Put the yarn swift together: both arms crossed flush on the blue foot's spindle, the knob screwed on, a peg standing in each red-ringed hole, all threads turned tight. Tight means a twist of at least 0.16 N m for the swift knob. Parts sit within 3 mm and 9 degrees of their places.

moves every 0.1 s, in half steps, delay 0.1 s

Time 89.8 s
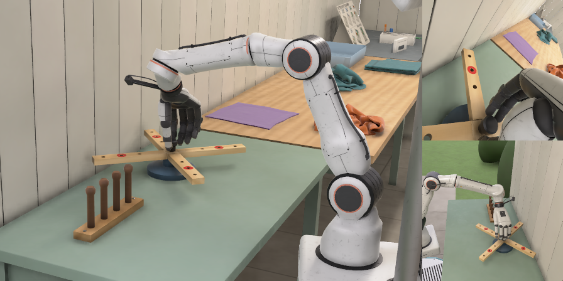C518 R476668757501600499518501598038t521536677i530596678m505595678r482596672l461599655e562585677

R502494498503422506500
R504496497501430504500
R504496497501434504500
R502496500501440504500
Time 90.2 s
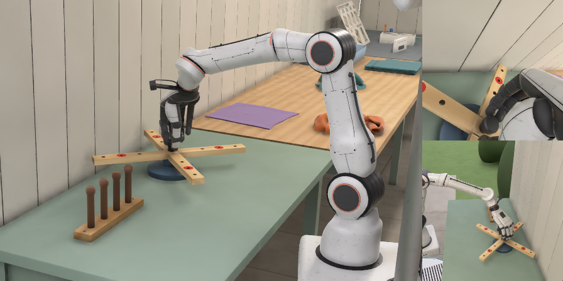C518 R476668757502600499462502592037t521537677i530596678m505595678r482597672l461599655e575579672

R502496502503448504500
R502496502501454504500
R502496500501454504500
R502496502501454504500
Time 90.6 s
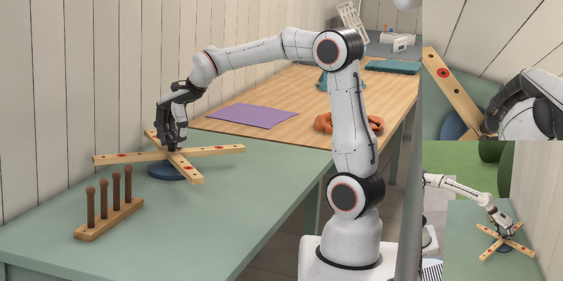C518 R476668757501600499433501574037t521537677i530596678m505595678r482597672l461599655e579578672

R502496502500454502500
R502496502500452502500
R502498500500452502500
R500498502498454502500
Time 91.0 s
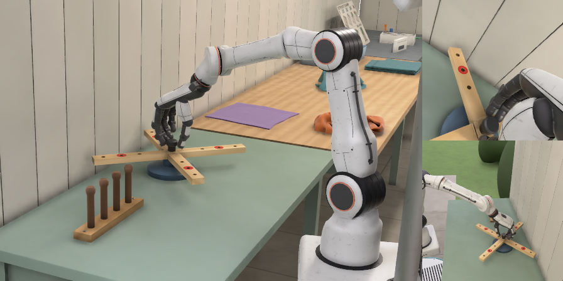C518 R476668757501600500409501542037t521537677i530596678m505595678r482597672l461599655e579579675

R500498502498450502500
R502498502498442502500
R502496500500438502500
R500498502500434502500
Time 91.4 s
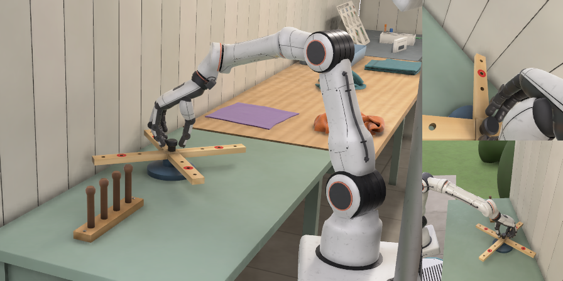C518 R476668757500600500400500503037t521537677i530596678m505595678r482597672l461599655e576581682

R502498502498424500500
R502500502498414498500
R500500502498414500500
R500500502498418500500
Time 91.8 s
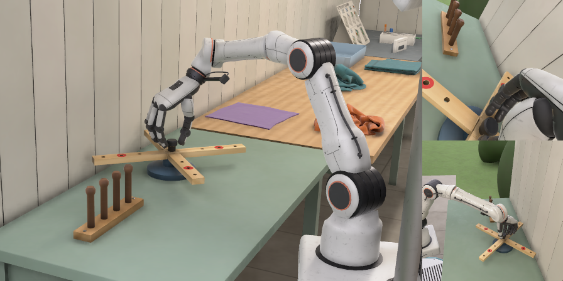C518 R477668757500600501411500455037t521537677i530596678m505595678r482597672l461599655e567589695

R502500502498426498500
R500500500498452498500
R500500500497482496500
hold
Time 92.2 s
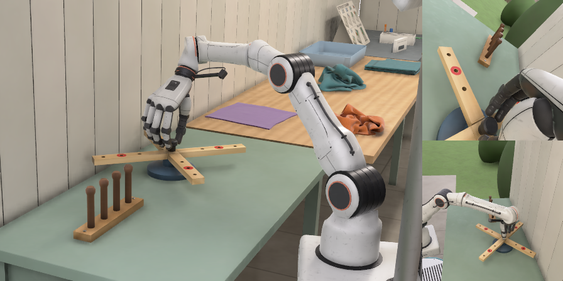C518 R476668757499600500445499416037t521537677i530596678m505595678r482597672l461599655e557601707

hold
hold
hold
Rt500505500i500494500m501495500r500496500l500495500
hold
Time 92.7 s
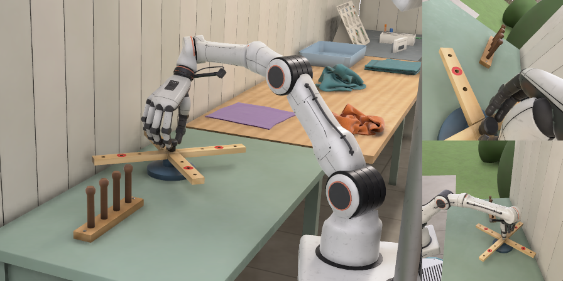C518 R476668757500600500446500416037t521537677i530596678m505595678r482597672l461599655e555603708

Rt500505500i500493500m500495500r500496500l500495500
Rt500500499m500495500r500496500l501495500
Ri500498499m500495500r500496500l500495500
R502498498m500495500r500496500l500495500
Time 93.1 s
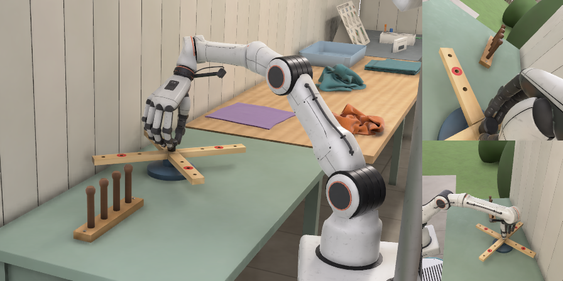C518 R476668757500600499446500416028t521540677i530590679m506590678r482592672l460594655e555603708

Rt501510498i499493498m500499499r500493500l500494500
Rt501519496i499489497m500498498
Rt501520496i499489498m500497498
Rt501518496i500488497r500498500
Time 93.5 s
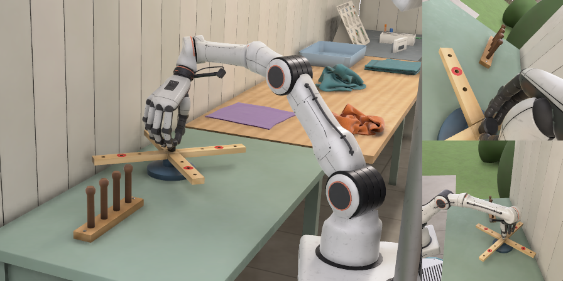C518 R476668757500600500446500416027t522540676i530589678m506588678r482586672l461587655e555603708

R502498498500514502500
R502498498500544500500t502517495m501495498
R502498498500570500500t502520495i499486496
R502498498500582502500t503522493i498485495m500494497
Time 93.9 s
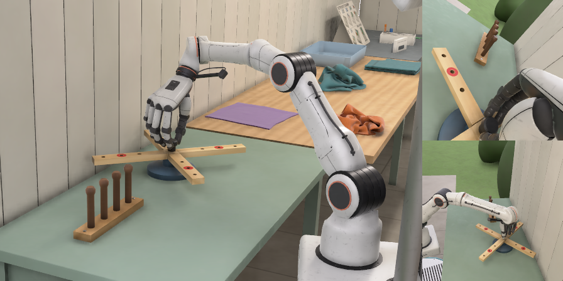C518 R477668757500600499439499421025t521542676i531589679m505588678r482583672l461585655e559599705

R502498498502586502500t504524493i498484495
R502498498502586502500
R502498498503578504500m501494498
R502498498505570503500
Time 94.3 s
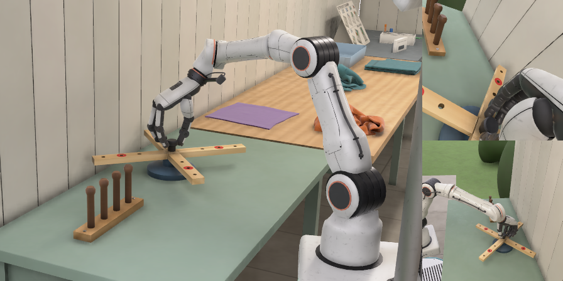C518 R476668757501600498403501477024t521543676i530589679m505588677r482582672l461585655e570586691

R502498498504566501500
R502498498502558500500
R502498498502552500500
R502500498504548499500
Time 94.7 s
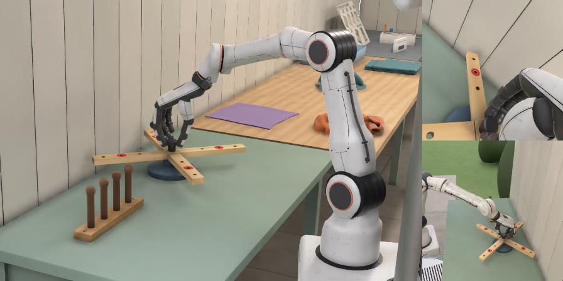C518 R476668757500600498404500526025t521543676i530589679m506588678r482582672l461585655e577580679

R502500498504546499500
R502500498502546500500
R502500500502546498500
R502500500502544498500
